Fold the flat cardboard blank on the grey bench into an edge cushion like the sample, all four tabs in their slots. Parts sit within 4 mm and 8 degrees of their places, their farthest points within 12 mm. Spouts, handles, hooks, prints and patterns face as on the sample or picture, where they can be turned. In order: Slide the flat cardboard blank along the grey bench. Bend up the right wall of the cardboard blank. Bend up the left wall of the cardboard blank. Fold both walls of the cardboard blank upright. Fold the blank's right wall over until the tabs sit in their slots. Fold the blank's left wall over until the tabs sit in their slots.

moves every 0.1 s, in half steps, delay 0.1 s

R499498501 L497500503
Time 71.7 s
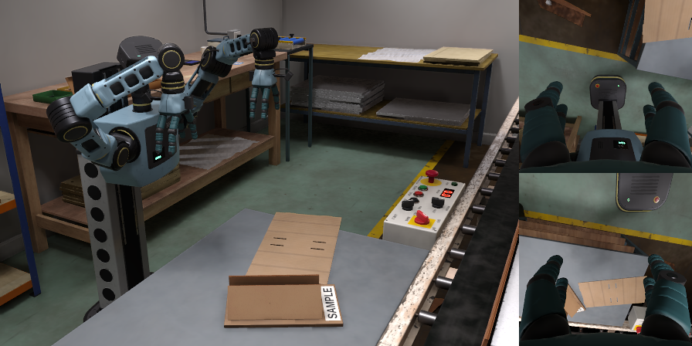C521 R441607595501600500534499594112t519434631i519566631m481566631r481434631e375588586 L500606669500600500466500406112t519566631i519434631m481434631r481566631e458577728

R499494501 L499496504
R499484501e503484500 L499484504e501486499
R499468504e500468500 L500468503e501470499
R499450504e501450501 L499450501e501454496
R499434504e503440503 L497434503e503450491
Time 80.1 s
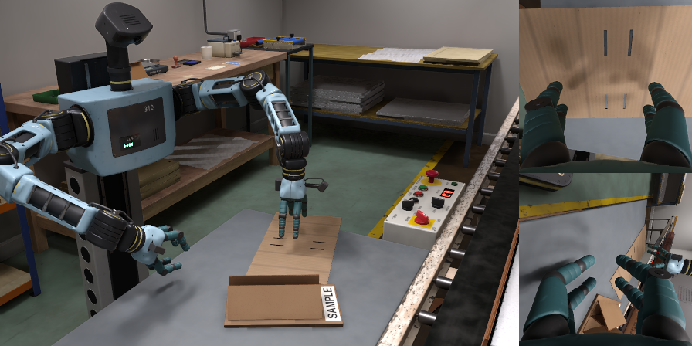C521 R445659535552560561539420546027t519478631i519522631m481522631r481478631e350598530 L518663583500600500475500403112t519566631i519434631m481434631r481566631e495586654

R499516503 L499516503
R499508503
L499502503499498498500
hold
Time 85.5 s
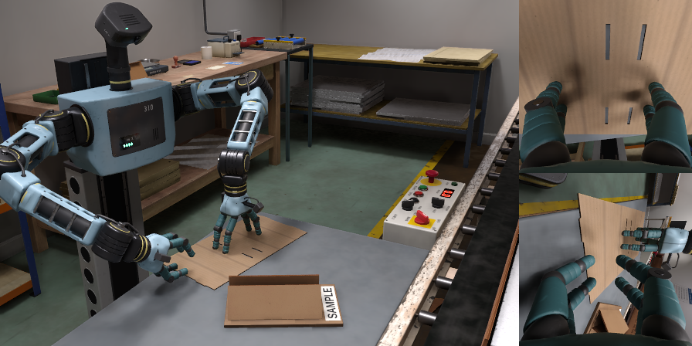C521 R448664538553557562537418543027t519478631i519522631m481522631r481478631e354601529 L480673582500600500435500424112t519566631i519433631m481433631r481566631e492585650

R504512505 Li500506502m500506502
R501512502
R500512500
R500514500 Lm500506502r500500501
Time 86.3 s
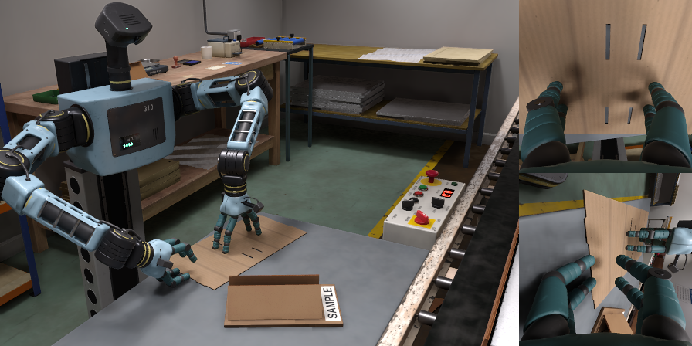C521 R449668539553557563537418543027t519478631i519522631m481522631r481478631e356603529 L480673582500600500435500424112t519566631i519434631m481434631r481567631e492584650

R500514500 Li500506501r500499500
R500514500
R501498502 L500500500
R501496502t500497501r500497501 Lt499500500
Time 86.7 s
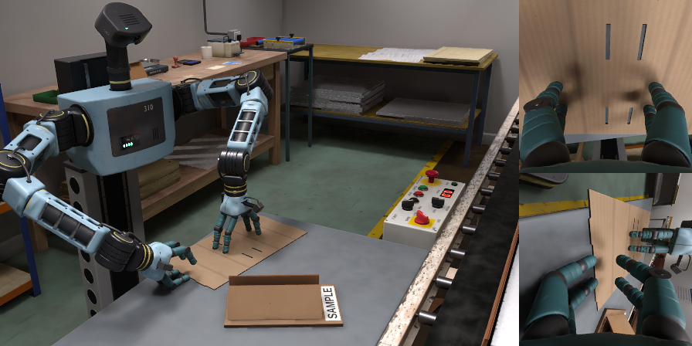C521 R449670538553557563538418543025t519481630i519522631m481522631r481482630e356604529 L480673582500600500435500424112t519566631i519434631m481434631r481566631e492585650

Rr500496501 Li500505502
Rt500497501r500496501
Rt500497501r500496501 Li500503502
Lt500499501
Rt500497500 L499504503i500502501r500498501
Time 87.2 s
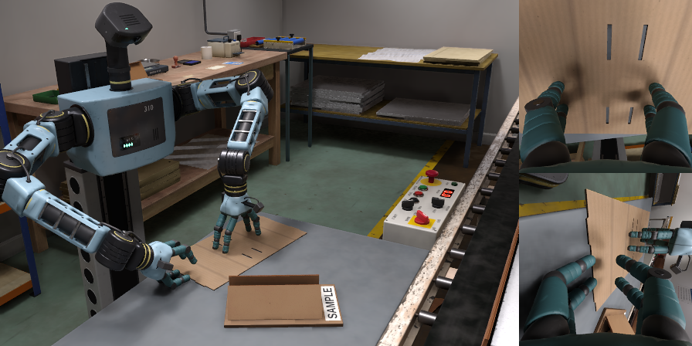C521 R449669538553557563538418543027t519479631i519522631m481522631r481479631e356604529 L480672581500600500435500424112t518567631i519436632m481435632r481567631e492584650

R502500504 L499510503
R503500505497500499500r500496501 L499518503t501498500i500501500m500504501
R504500509 Lm500503501
R507500510
R511502513 L499516503i500501501r500497501
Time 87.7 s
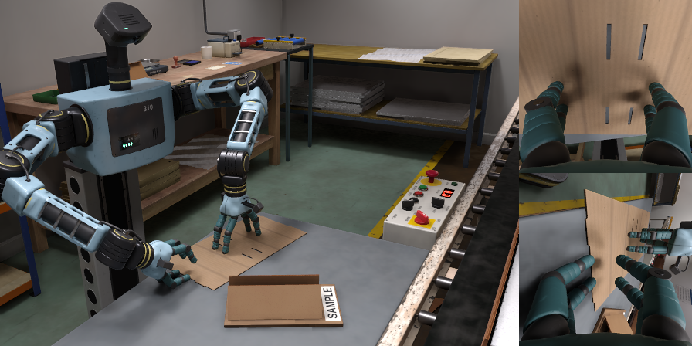C521 R449669539553558562537418544028t519478631i519522631m481522631r481478631e356603529 L480673581501600500435500424112t519566631i519435631m481435631r481567631e492585649

R512502512 L498516501
R511500513
R511496513502498499500r500498500 Lt500499501m500504502
R511490513t500501500i500498500m500498500r500501500
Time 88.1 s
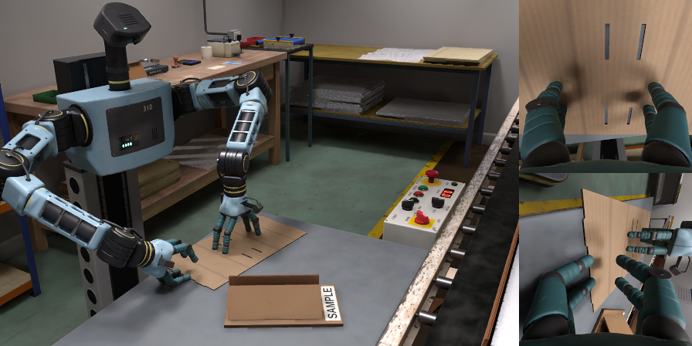C521 R449669540554558561538419544029t519477631i519522631m481522631r481476631e356603529 L479673581500600500435500424112t519565631i519433631m481433631r481566631e492585649

R511484513t500506499i500492498m500492498r500509498
R511474513i500492498m500492498r500511498
R511466514t500508498 L499516503m500506502
R512460516 Lt500501500i500504501
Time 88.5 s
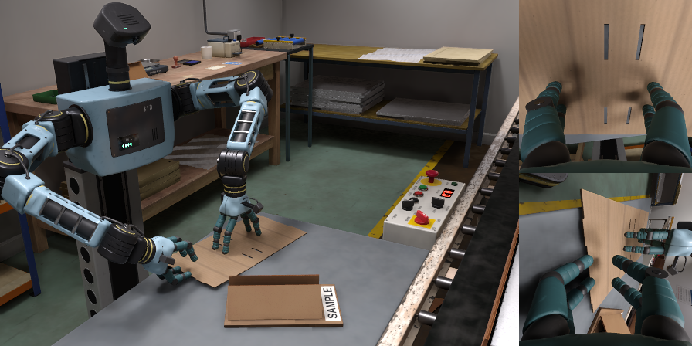C521 R450666540553558562538419545023t519477631i519516630m481516630r481476631e356602529 L479673581500600499435500424112t519565632i519433631m481432631r481565631e492585650

R516456519500500500500t500507498i500497499m500497499r500510497 Lm500507503
R519452526495500504500t500507499i500497499m500497499r500511498 Lr500501500
R524448531489498510500r500510498 Li500505502
R529446537483498515500t500502500i500501500m500501500r500505499 Lt500502499m500508503
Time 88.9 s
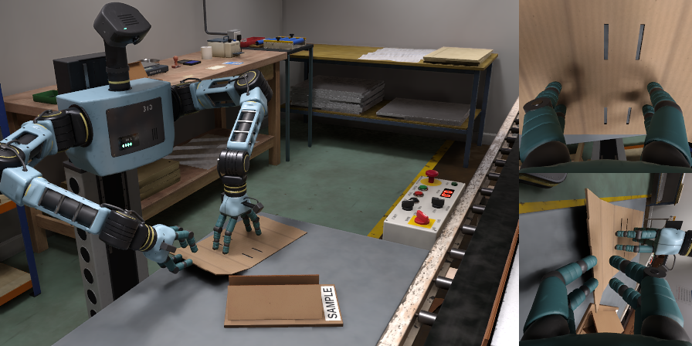C521 R451659541552560560539420546014t519483629i519512629m481512629r481482629e355599529 L480673581500600499435499424112t519565632i519433630m481432631r481565631e492585650

R534446541478498519500t500499501i500503501m500503501r500501500
R534448542475500521500t500495502i500510503m500510503r500492503
R531448536473500522500
R533452540473502522500r500494502 Lm500507502
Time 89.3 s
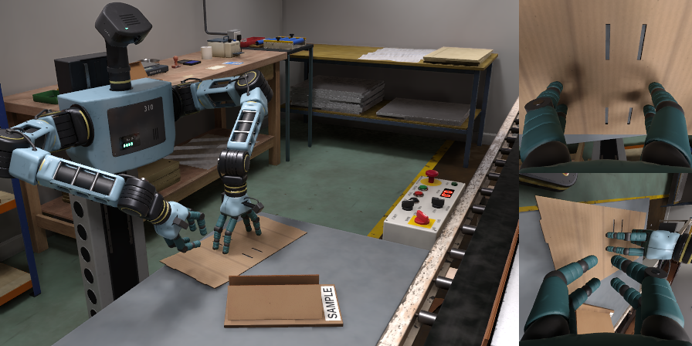C521 R456651547545572553546431555020t519481631i519517630m481517630r481483630e358591530 L480673581500600500435500424112t518566631i519434631m481434631r481566631e492585649

R535458541473502522500e559428520
R535464541477502520500t500499500i500501500m500501500
R531472536479500517500
R525480528485500514500
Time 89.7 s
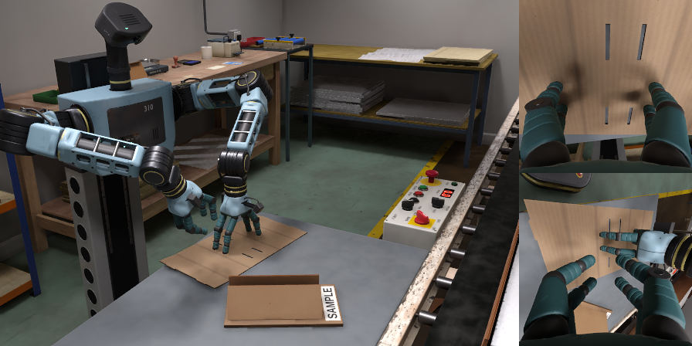C521 R461645554536583542554445564027t519479631i519522631m481522631r481479631e367580532 L480673581500600500435500424112t519566631i519434631m481434631r481566631e492585649

R513490514
R496502495496500502500
R479516475505500496500
R466528461511500490500
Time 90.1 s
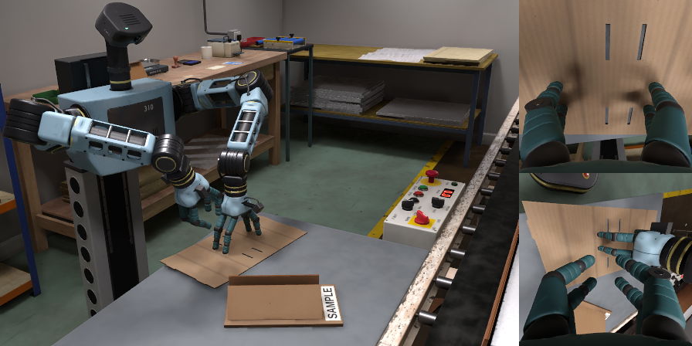C521 R463643555532587537556451566027t519478631i519522631m481521631r481479631e372576535 L480673581500600500435500424112t519566631i519434631m481434631r481566631e492585649

R459538453516500488500
R460544455517500485500 Lr500499500
R464546458515500486500 Lm500507503
R469544464514500489500
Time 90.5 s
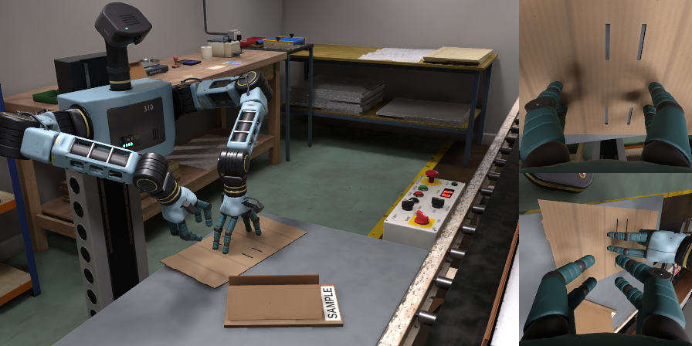C521 R457649549538581544553442562027t519478631i519522631m481522631r481479631e364582532 L480673581500600500435500424112t519566631i519434631m481434631r481566631e492585649

R473536468511500490500
R477522471
R479510475
R485502483
